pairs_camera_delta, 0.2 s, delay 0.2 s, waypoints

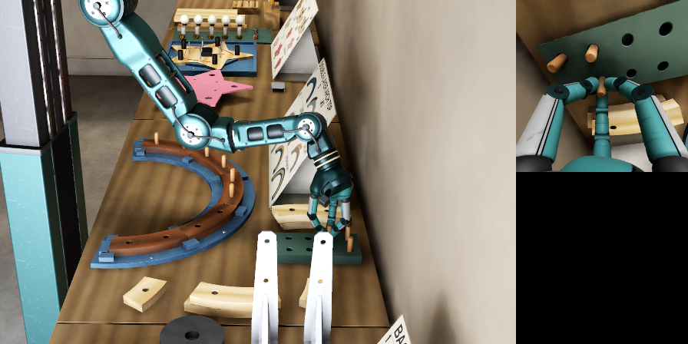R 163 129 1721, -1 89 45, -70 -33 63, 9, tips 0 -13 153, 10 6 154, -11 6 153. Base. Camera 1788, 2 -89 -45

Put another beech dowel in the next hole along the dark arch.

position x=-9 y=-36 z=-18 rotation rx=+0.0 ry=-0.7 rz=+0.3 grip=-9 thumb thumb_x=+0 thumb_y=+5 thumb_z=-4 index index_x=-7 index_y=-4 index_z=-5 middle middle_x=+7 middle_y=-4 middle_z=-5 | base forward=+0 left=+0 turn_left=+0.0
